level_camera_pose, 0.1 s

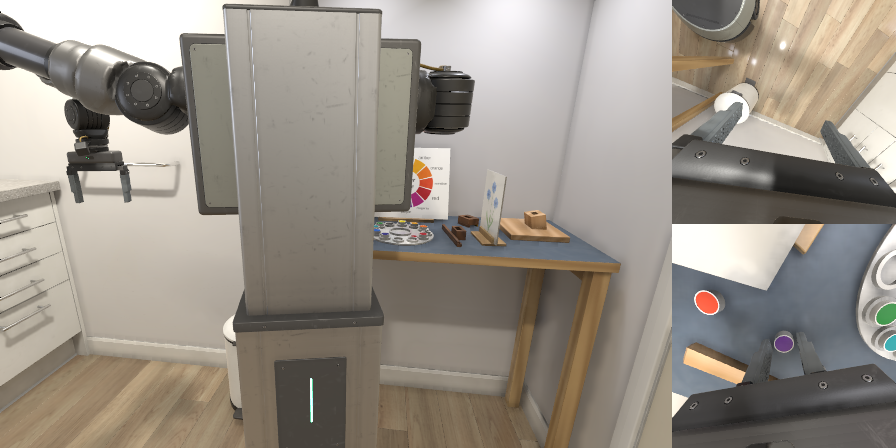R 60 329 1198, 0 100 0, 65 0 -76, 35. L -612 196 895, 0 100 0, -100 0 -9, 110. Base. Camera 1170, 0 28 96, 100 0 0
R515582549500600500565500424035 L347549474500600500400500491110 B500500500

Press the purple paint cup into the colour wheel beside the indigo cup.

R515582549500600500565500424014
